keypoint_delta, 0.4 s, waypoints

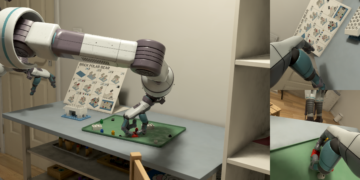R 9 554 1614, 1 100 -1, -98 0 -19, 8, tips 24 36 133, 27 75 136, 9 55 79. L -540 425 2050, -11 88 47, -75 24 -62, 119, tips 22 14 152, 30 -130 154, 6 -130 154. Camera 567, 1 20 98, 100 -3 0

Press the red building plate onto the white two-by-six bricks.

R502499504491501494507500508t501506498i501493497m500500500
